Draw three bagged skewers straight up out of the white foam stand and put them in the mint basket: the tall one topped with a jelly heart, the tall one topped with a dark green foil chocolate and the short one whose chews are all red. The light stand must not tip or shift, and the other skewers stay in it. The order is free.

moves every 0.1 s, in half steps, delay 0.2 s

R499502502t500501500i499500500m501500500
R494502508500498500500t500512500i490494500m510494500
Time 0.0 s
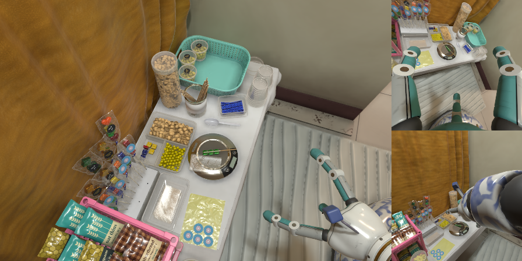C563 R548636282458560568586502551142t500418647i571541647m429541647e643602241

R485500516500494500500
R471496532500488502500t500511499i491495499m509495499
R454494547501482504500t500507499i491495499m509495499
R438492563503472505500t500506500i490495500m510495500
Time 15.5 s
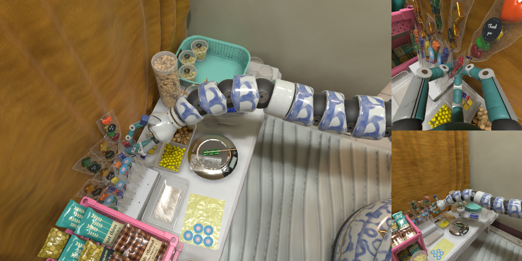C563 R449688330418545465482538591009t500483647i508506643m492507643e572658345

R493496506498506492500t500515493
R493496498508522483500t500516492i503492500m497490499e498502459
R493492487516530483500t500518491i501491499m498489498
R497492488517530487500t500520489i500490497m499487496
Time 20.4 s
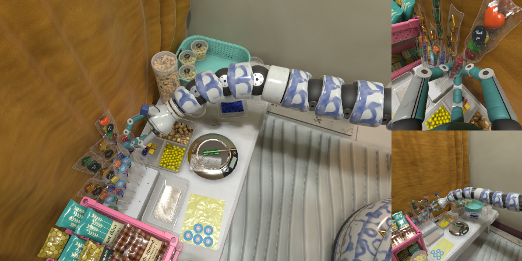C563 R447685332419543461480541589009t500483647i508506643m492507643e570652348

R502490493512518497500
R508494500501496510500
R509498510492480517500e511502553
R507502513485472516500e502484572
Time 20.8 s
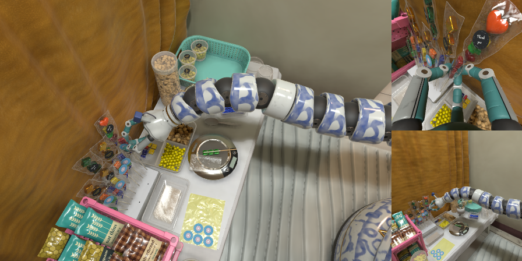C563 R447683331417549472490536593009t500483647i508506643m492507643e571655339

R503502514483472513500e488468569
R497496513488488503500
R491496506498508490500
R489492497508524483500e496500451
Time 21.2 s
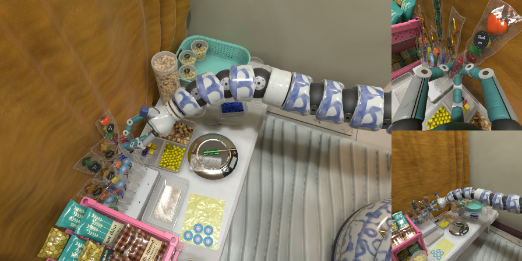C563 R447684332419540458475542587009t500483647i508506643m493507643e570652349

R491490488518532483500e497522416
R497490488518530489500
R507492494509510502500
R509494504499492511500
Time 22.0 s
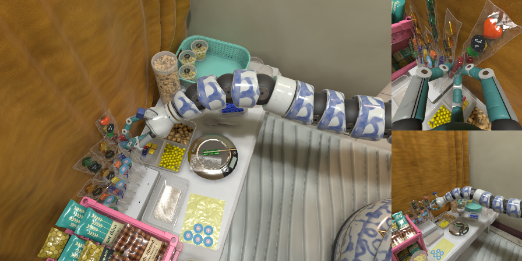C563 R447682332417546468485538591009t500483647i508506643m493507643e571655343

hold
hold
hold
hold
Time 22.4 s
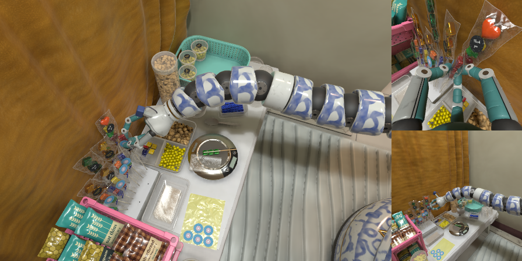C563 R447682332418546467485539591009t500483647i508506643m493507643e570653344

hold
R499502502498500499500
R497502503499502496500
R497500497504512493500
R497496488514522490500
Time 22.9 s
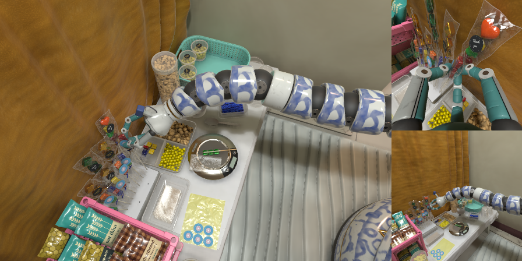C563 R446682333418546467485539591009t500483647i508506643m493507643e570652345

R501494489510514498500
R507492496502494508500
R508496508491478515500
R507500511485470516500e502482574
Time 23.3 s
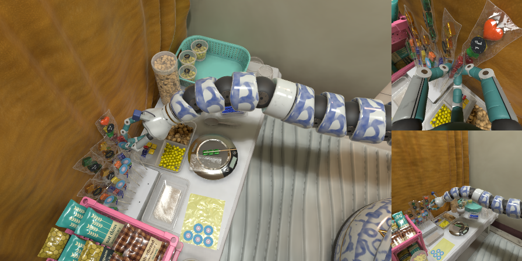C563 R446682332417549474492535593009t500483647i508506643m493507643e570654339

R501502514483472513500e487470569
R497498513488490503500e489472538
R491494506499510490500e489482490
R491490496510526483500e495504446
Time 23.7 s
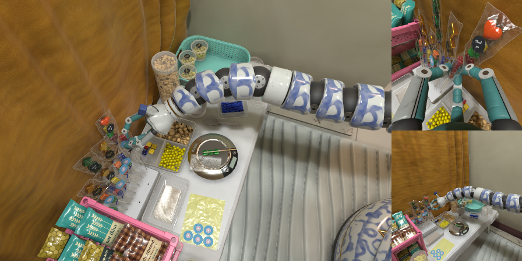C563 R447682333419541459476541588009t500483647i508506643m493507643e570651349

R491490488518534483500
R497488488516526492500
R507494494505504505500
R511496503495484514500
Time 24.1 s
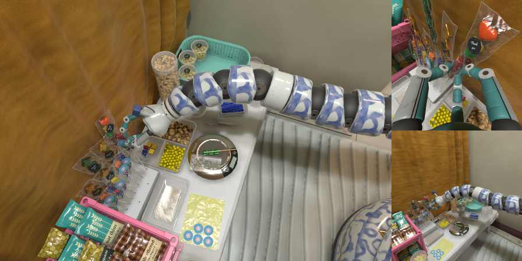C563 R446681332418550473492536593009t500483647i508506643m493507643e569653340

R509500510485474516500e508494566
R504502516483472515500e496474573
R498500517487482505500
R492498510497502495500
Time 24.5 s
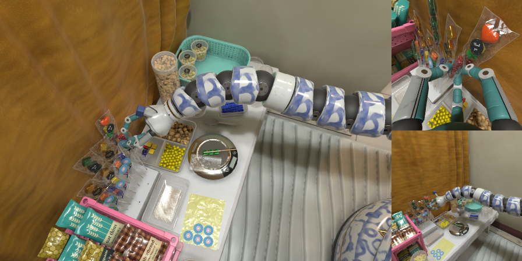C563 R447681332418543463480539590009t500483647i508506643m493507643e570653346

R489494499507520486500
R491492488514530482500e498510428
R497488486519532485500e499524414
R502488493512516499500e509528452
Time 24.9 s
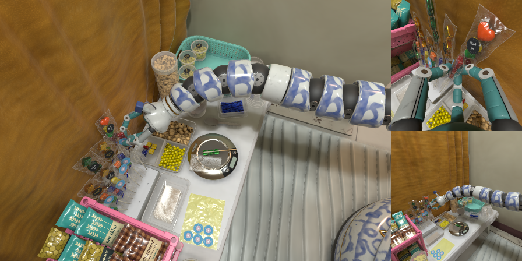C563 R446681333418547467486539591009t500483647i508506643m493507643e569650345

R511494501501494510500e516524506
R511500512490478517500e515512552
R507500513484470517500e502488572
R502502516483474513500e490472568
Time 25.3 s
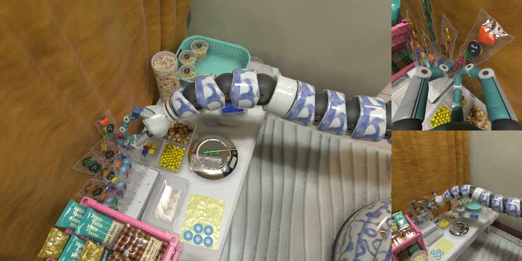C563 R446679332417547470487536592009t500483647i508506643m493507643e570653342

R495498512490492501500e489470532
R491498504501512487500e488478486
R487490491512526483500e492496442
R492488485518534483500e495516415
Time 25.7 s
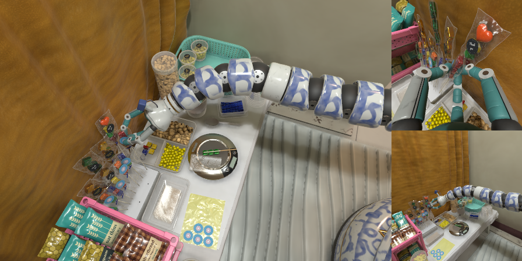C563 R446680334418543461480542589009t500483647i508506643m493507643e569650348

R499488490516524492500e504522433
R509492496505502505500e513526484
R510498506493484514500e515518533
R507500513486474518500e508498566
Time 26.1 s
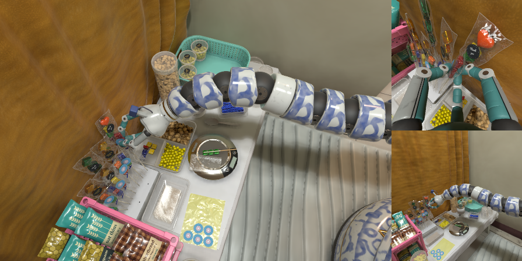C563 R446679332417550475493535593009t500483647i508506643m493507643e569652339

R502500516483472515500e493474572
R500500515487484507500e495476547
R498496507500502498500e498494500
R495492495508516492500t500517491i502492499m497490498e499508463
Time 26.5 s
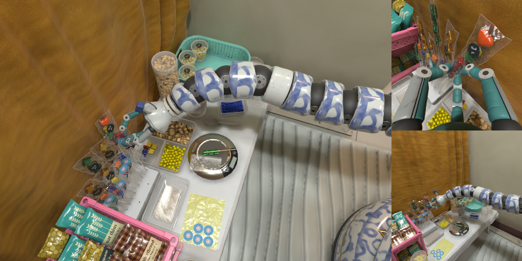C563 R446679334418541460478541588009t500483647i508506643m493507643e569650348

R496492493508516492500t500515493i503494500m496492499e500510461
R499498496505512495500
Ri503493500
Rt500516492
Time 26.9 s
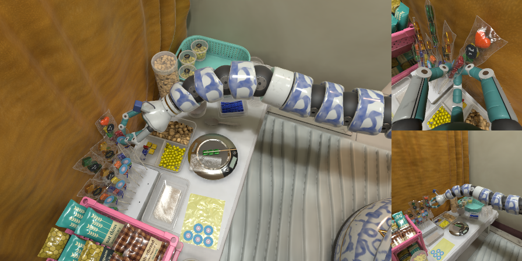C563 R446678333417546467486539591009t500483647i508506643m492507643e569652344

hold
Rt500514493i504493500m496492500
R500492500t500512494i504495500m496494500
R502478500t500512495i505495501m495495501
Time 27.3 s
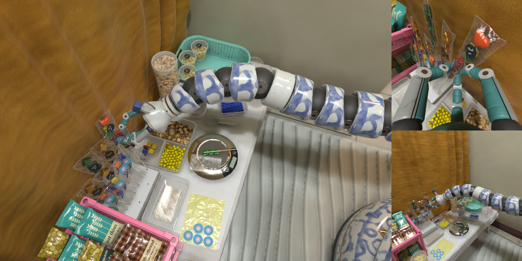C563 R446678333417546469487538591009t500483647i508506644m492507643e569652343

R509462504t500511495i505496501
R517448510
R535440526t500510496m495496501
R554434544502498501500i505496501
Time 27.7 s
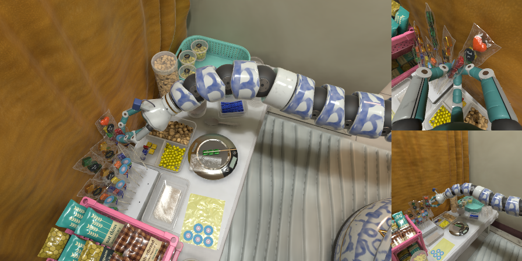C563 R447673334417546469487538591010t500483647i509506644m491507644e570651343

R574438549516490504500t500511495m495495500
R588440546537480509500t500512494i504495500m496494500
R591452535554470511500t500513494i503494500m497493500
R589458525566464514500
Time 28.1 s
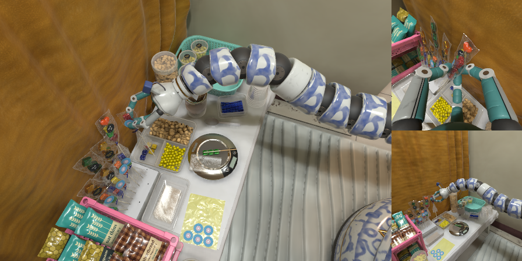C563 R457663341417547469482531593011t500483647i509507644m491507644e576653347

R582462521567462514500
R576466516570460515500
R572470515570460515500
R572470517570460515500
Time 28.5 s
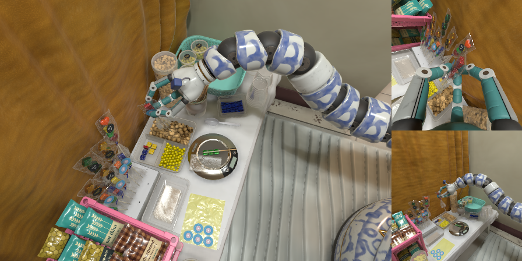C563 R471656345419551471463494593010t500483647i509507644m491507644e582655349

R571472521570460515500
R576474524569462513500
R584484539565464512500
R594492553563466511500
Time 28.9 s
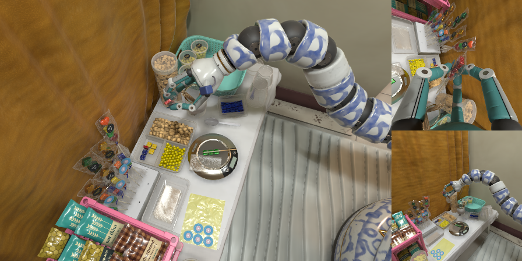C563 R483651348420554474448457574010t500483647i509507644m491507644e588656352

R599512574563474505500
R601528596567482497500
R591550607572490490500
R578564612576494489500e572524542
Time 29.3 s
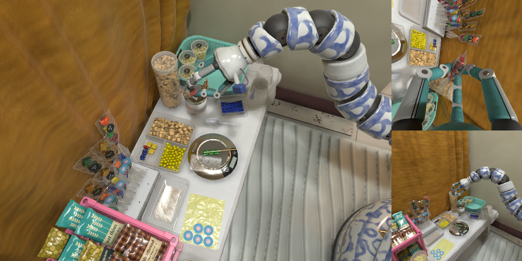C563 R498652359421558482441433545010t500483647i509507644m491507644e598658359

R565574610579494486500
R558580607579496486500t500511495m496494500
R554582608580496488500
R553590611577496487500i504495500m496495500
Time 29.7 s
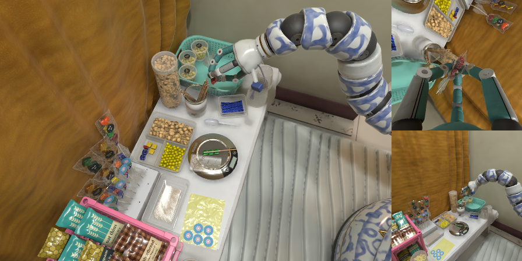C563 R510663378424565506436424513010t500483647i509507644m491507644e610663365

R548602608562494482500m496494500
R539602599541494475500t500512494i503494500
R527602584517494463500
R517596566498494451500
